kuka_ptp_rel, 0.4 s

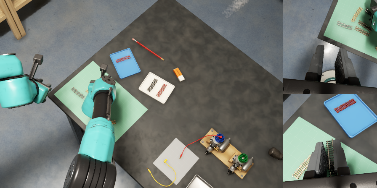R joints -18 65 68 91 -9 61, 813 89 61, 73 31 -61, 49 -86 16, 15. L joints -5 25 106 120 -31 51, 616 207 211, 52 11 -85, 8 -99 -8, 23. Camera 376 -253 1234, 37 15 -92, 54 -84 8

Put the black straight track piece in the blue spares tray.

R: PTP_REL {A1 -0.60, A2 5.01, A3 -10.80, A4 6.98, A5 -12.73, A6 1.05}
R: GRIP(0.3)
